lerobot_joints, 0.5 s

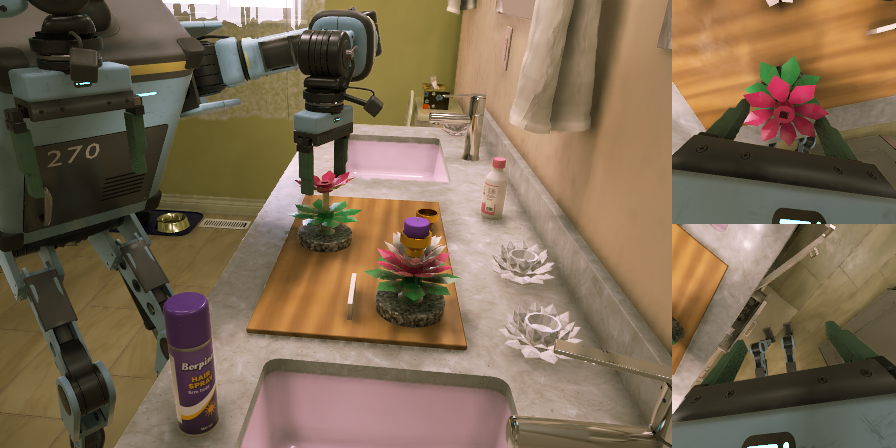R joints 148 39 -91 106 -68 98 -111, 467 -168 222, 0 0 -100, 0 -100 0, 110. L joints 142 49 -100 113 102 -88 74, 474 219 125, 1 0 -100, 19 -98 0, 91. Torso joints 310. Base. Camera 1077 -405 426, -62 67 -41, 73 68 2
{"right_j1.pos": 147.6, "right_j2.pos": 39.1, "right_j3.pos": -91.5, "right_j4.pos": 106.3, "right_j5.pos": -67.9, "right_j6.pos": 97.9, "right_j7.pos": -111.5, "right_grip.pos": 100, "left_j1.pos": 141.6, "left_j2.pos": 48.5, "left_j3.pos": -100.3, "left_j4.pos": 113.4, "left_j5.pos": 101.9, "left_j6.pos": -88.4, "left_j7.pos": 74.5, "left_grip.pos": 82, "t1.pos": 309.8, "forward.pos": 0.0, "left.pos": 0.0, "turn_left.pos": 0.0}

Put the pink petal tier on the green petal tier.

{"right_j1.pos": 147.8, "right_j2.pos": 39.1, "right_j3.pos": -91.4, "right_j4.pos": 106.4, "right_j5.pos": -67.8, "right_j6.pos": 97.9, "right_j7.pos": -111.4, "right_grip.pos": 100, "left_j1.pos": 141.2, "left_j2.pos": 48.8, "left_j3.pos": -99.7, "left_j4.pos": 113.9, "left_j5.pos": 101.2, "left_j6.pos": -88.6, "left_j7.pos": 74.8, "left_grip.pos": 78, "t1.pos": 309.0, "forward.pos": 0.5, "left.pos": -0.1, "turn_left.pos": 0.0}
